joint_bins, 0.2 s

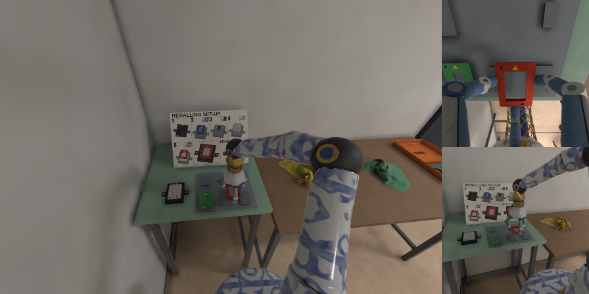R joints 33 46 58 102 135 -58 -19, 520 66 54, 0 0 -100, -47 -88 0, 64, tips 0 -40 143, 36 21 143, -34 19 143. Torso joints 522. Base. Camera 26 146 709, 78 -4 -62, -5 -100 0

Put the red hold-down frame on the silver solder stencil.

103 134 125 115 128 123 143 89 128 128 128 128 128 128 128 128 128 128 128 128 128
